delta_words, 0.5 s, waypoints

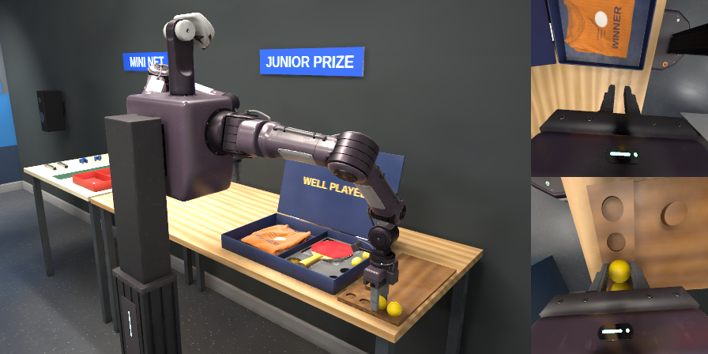R 316 672 1087, 0 100 0, 69 0 73, 38. L -117 443 1594, 5 100 -4, -69 0 -73, 16. Base. Camera 1500, 0 27 96, 100 1 0

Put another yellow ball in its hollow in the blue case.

R right 0 tipaway 0 close 4 L left 1 away 1 tipnear 1 tipright 1 B500499500
